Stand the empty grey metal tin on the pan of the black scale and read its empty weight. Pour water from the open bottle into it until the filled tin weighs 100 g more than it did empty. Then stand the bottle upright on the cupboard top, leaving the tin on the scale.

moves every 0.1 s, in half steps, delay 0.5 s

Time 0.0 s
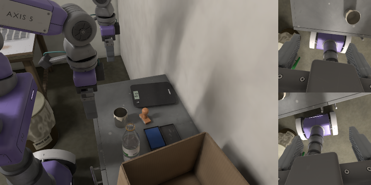C543 R468608356500600500521500402094e409522319 L471619437500600500521500402094e403531444

hold
R500504500 L500504500
R500514500e500516500 L500516500e500516500
R500530500e500532500 L500530500e500532500
R500542500e500542500 L500542500e500542500
R500552500e503542501 L500550500e503544501
R500552500e504542502 L500552500e503544501
R500544500e501542502 L500544500e500542500
R500540500e500542500 L500540500e500542500
R500540500e500542500 L500540500e500540500
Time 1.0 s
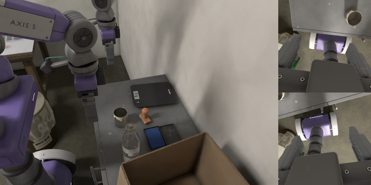C543 R468614356500600500521500402094e409528319 L471626437500600500521500402094e403537444

R500540500e500540500 L500540500e500540500
R500538500e500540500 L500538500e500540500
R500538500e499540498 L500538500e500540500
R500538500e500540500 L500538500e500540500
R500534500e497540499 L500534500e497538499
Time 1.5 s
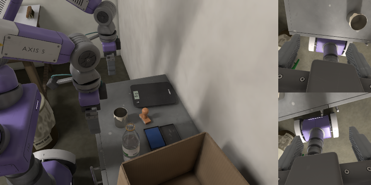C543 R468626356500600500521500402094e409537319 L471637437500600500521500402094e403546444

R500522500e496532498 L500520500e494530499
L500506500
hold
hold
hold
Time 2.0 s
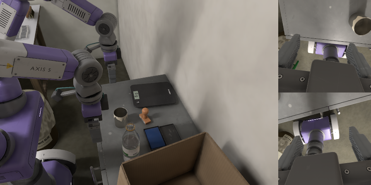C543 R468637356500600500521500402094e409548319 L471648437500600500521500402094e403557444

hold
L502510489501502497500
R500500500 L505518475501506494500
L511530459500510493500
L516540446501512490500
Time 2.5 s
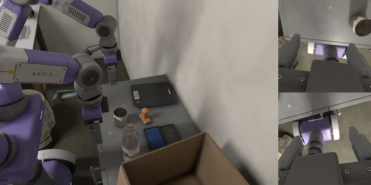C543 R468638356500600500521500402094e409552319 L471649437500600500521500402094e403561444

L521548428502516484500
L523548419502520482500
L521544423500518483500
L520536433500516486500
L517526450499512488500
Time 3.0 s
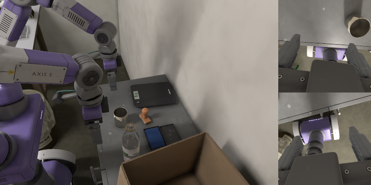C543 R468638356500600500521500402094e409552319 L473654430504600500516499401094e404561443

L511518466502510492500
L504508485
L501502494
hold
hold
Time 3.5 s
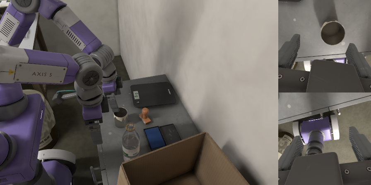C543 R468638356500600500521500402094e409552319 L479666410519598499499500400094e411564433

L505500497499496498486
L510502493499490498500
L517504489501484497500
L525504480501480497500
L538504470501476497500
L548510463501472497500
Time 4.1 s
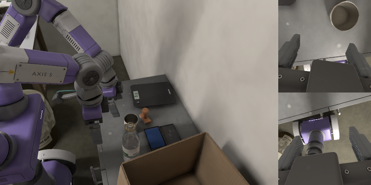C543 R468638356500600500521500402094e409552319 L479667408521598500497500400094e412564431

L545536467499478496500
L534560479501486497500
L523566494
L514558500
L507544503
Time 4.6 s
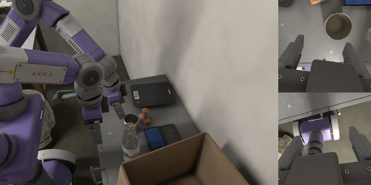C543 R468638356500600500521500402094e409552319 L487668402523597504515500401080e418568422

L506530501
L503516501
hold
hold
L500500500
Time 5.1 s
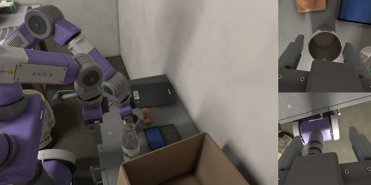C543 R468638356500600500521500402094e409552319 L494682399524597506524500403080e426577416

L500500500500500500475
hold
hold
hold
hold
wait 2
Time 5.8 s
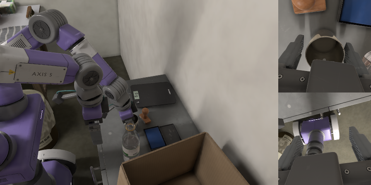C543 R468638356500600500521500402094e409552319 L494686399524597506524500403080e427580415

hold
L499486503500500500504
L496468508
L488452525
L481444547
L481446573
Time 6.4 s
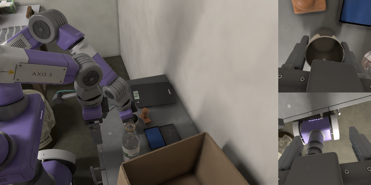C543 R468638356500600500521500402094e409552319 L494686399524597506524500403062e427580415

L488454590
L503468601
L521480604
L538492600
L553502592
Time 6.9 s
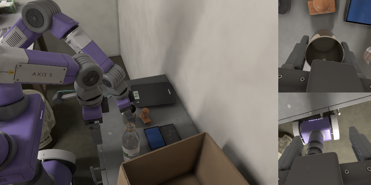C543 R468638356500600500521500402094e409552319 L491675406524597506524500403062e422573421

L565512586502502499500
L572518579
L576526567
L575534554
L559538537
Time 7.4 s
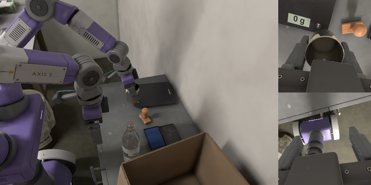C543 R468638356500600500521500402094e409552319 L496669433524597506524500403062e418571437

L542536523
L524528510
L511522505
L504512502
hold
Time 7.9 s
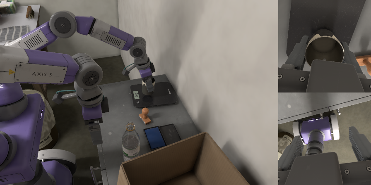C543 R468638356500600500521500402094e409552319 L517677452524597506523500403062e432595444

hold
L500502500500500500532
hold
hold
hold
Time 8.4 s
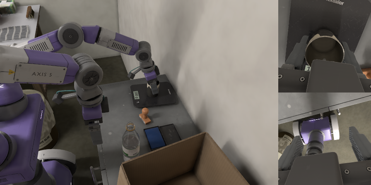C543 R468638356500600500521500402094e409552319 L520681454525597506523500403062e434602444

hold
hold
hold
hold
R507510500502498496500 L497486499
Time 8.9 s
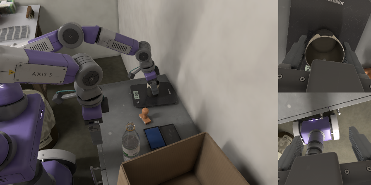C543 R468638356500600500521500402094e409552319 L520682454525597506523500403076e434602444

R513520501503494491500 L494470499
R519532499504490485500 L492450498
R526542499507486481500 L486436497
R532550500510484476500 L475422505500502500500
R533554502511482473500 L459418511498504501500
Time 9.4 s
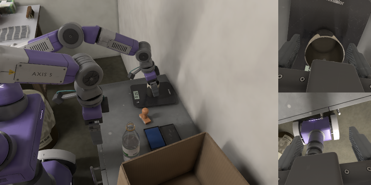C543 R468638356500600500521500402094e409552319 L520682454525597506523500403094e434602444

R530552502512482471500 L439428520498508501500e442426532
R526548499513484469500 L425444524500510500500e429426538
R523544499514484471500 L415454524500510500500
R521540498514484471500 L413456518500510500500
R516536499516486470500 L409462511501512502500
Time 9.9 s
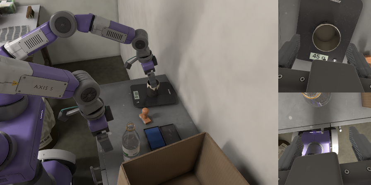C543 R476651356519598509534502406094e411553318 L514663455525597505522500402094e427587446

R511532502517486472500 L408466504499512503500
R508528502517486472500 L417472498498510501500
R506524498516488470500 L430478492498508501500
R505518497514490471500 L448484491501506502500
R503514498513492477500 L465490495501504502500
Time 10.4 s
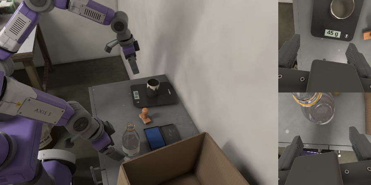C543 R482663355542587526548502412094e414555318 L491650460526597503512500401094e406568453

R501510497512494482500e530518509 L482496498
R499506498508496487500e522512507
hold
hold
hold
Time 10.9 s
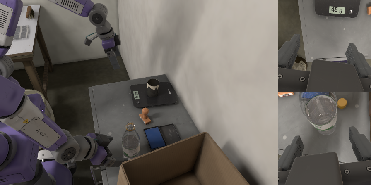C543 R483669355557571541558501418094e421558323 L475644459526597502505501400094e391559454

R510504508500500500483
R523510516
R538520528
R545524535
R544524533
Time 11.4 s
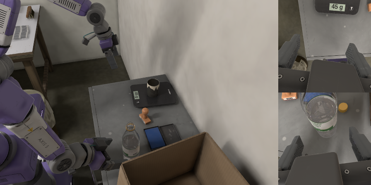C543 R483670355561565546560500420094e425560324 L473644458525597501505500400094e389558453

R539520529
R529514522
R521510517
R511506509
R504502502
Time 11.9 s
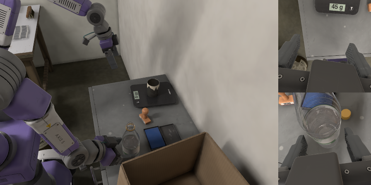C543 R492674361561565546560500420077e431565329 L474644458525597501505500400094e390558453

hold
hold
R500500500500500500497
hold
R500500500500500500496
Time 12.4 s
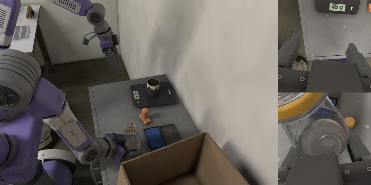C543 R498677366561564546560500420077e437569334 L473644459525597501505500400094e390558453

hold
R500500500500500500497
hold
R500500500500500500497
hold
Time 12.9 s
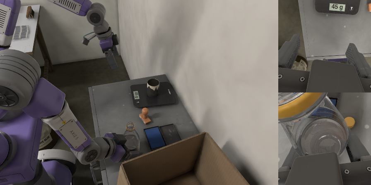C543 R498677366561564546560500420073e437569334 L473644458525597501505500400094e390558453

R500500500500500500497
hold
hold
hold
R500488500499500498500
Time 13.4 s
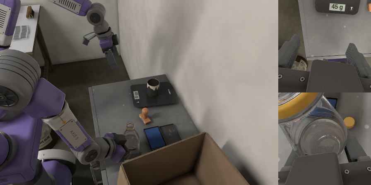C543 R498677366561564546560500420068e437569334 L473644458525597501505500400094e390558453

R502474503496498498500
R510462508489492495497
R516456513483488492496
R526458524479486490508
R534462533475484488500
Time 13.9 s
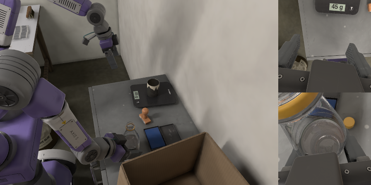C543 R498677366561565546560500420066e437569334 L473644459525597501505500400094e390558453

R541470540472484487500 L500500500
R546474544472484487500
R550480549472484487500
R553486554471484486500
R555490557471486486500
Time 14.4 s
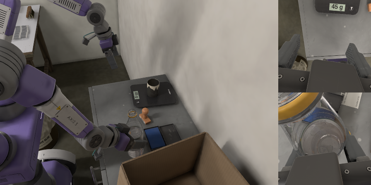C543 R502668370561567542566485427065e431564335 L473644458525597501505500400094e390558453

R556494559471486486500
R557498560472486483500
R558502562472486483500
R556506566470488484500
R555510564470488484500
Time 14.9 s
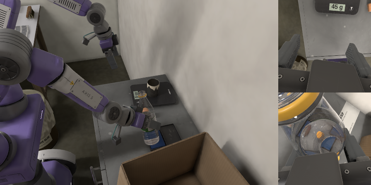C543 R516663383564570533573459445065e430565348 L474644458525597501505500400094e390558453

R552512566470488484500
R548514564470490484500
R542518563468492485500
R537522559467492483500
R530524555470492484500
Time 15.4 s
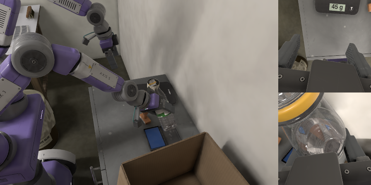C543 R531663400570568522571437469065e433576367 L474644458525597501505500400094e389558453

R522524550471492486500
R512522540474494486500
R506520530479496490500
R501512523483498492500
R500508514489498495500
